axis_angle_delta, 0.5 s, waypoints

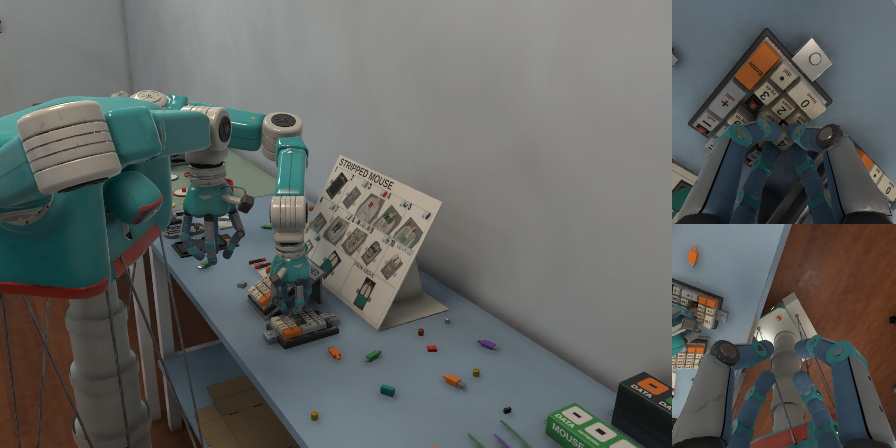R 336 -185 262, 1 -1 -100, -97 -24 -1, 29, tips 0 -21 123, 22 0 123, 0 21 123, -21 0 123. L 425 27 45, 1 -1 -100, -80 -60 0, 12, tips 0 12 124, 12 0 123, 0 -13 124, -13 0 124. Base. Camera 660 -1132 702, -11 92 -37, 99 12 1

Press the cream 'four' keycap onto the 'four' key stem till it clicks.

right position: 0.0 0.0 0.0; thumb: 0.0 0.0 0.0; index: 0.0 0.0 0.0; middle: 0.0 0.1 0.0; ring: 0.0 0.0 0.0
left position: 0.0 0.0 0.0; gripper: 1.6; thumb: 0.0 0.3 0.0; index: 0.2 0.0 0.0; middle: 0.0 -0.3 0.0; ring: -0.3 0.0 0.0
base: 0.0 0.0 0.0
